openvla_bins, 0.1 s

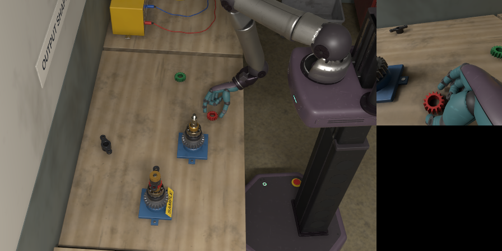R 96 -52 1973, -27 94 20, -92 -31 23, 32, tips 15 14 124, 15 79 126, 7 44 74, -10 41 66, -21 39 60. Base. Camera 1536, 2 -62 -78

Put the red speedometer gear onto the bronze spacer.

127 128 128 128 128 128 71 128 129 128 128 127 128 128 128 128 128 128 128 128 128 128 128 128 128
